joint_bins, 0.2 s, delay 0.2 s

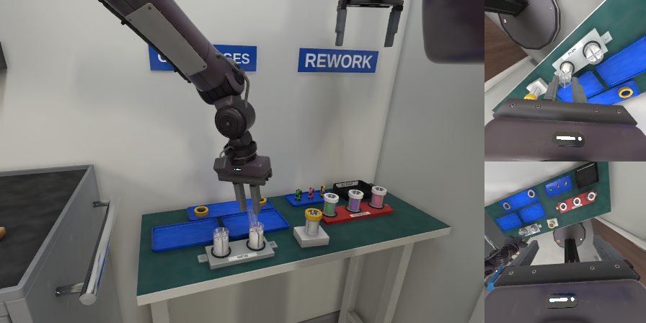R joints 153 -5 -137 100 -25 54 -160, 443 30 496, 0 0 -100, 0 -100 0, 110. L joints 48 78 -90 113 -47 -15 83, 318 303 133, 4 -17 -99, 54 83 -12, 25. Torso joints 924. Base. Camera -216 367 439, 94 -8 -34, -8 -100 2

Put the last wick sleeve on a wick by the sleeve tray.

128 128 128 128 128 128 128 255 127 126 127 125 130 128 126 53 128 128 128 128
